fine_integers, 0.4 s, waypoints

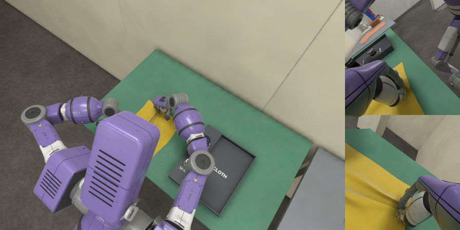R 556 205 15, 0 0 -100, 3 100 0, 0, tips 17 43 122, 21 56 124, 4 44 124, -12 47 121. L 348 209 14, 0 0 -100, 3 100 0, 0, tips 17 -57 118, 21 -69 125, 4 -74 125, -13 -69 121. Base. Camera 164 -185 1041, 36 29 -89, 61 -79 -1
55592,20536,1455,530,31396,20,0,1728,4271,12191,2132,5649,12447,353,4371,12396,-1250,4705,12121,34770,20877,1438,-450,-31400,44,0,1672,-5694,11783,2085,-6929,12454,420,-7441,12454,-1261,-6919,12094,0,0,0

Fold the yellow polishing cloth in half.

55570,20544,2743,537,31391,20,0,1727,5567,11604,2046,4630,12042,440,4028,12200,-1247,4686,12111,34798,20918,2657,-474,-31389,-36,0,1681,-6095,11589,2086,-6211,12257,420,-7031,12346,-1263,-7057,12124,2,-15,-3
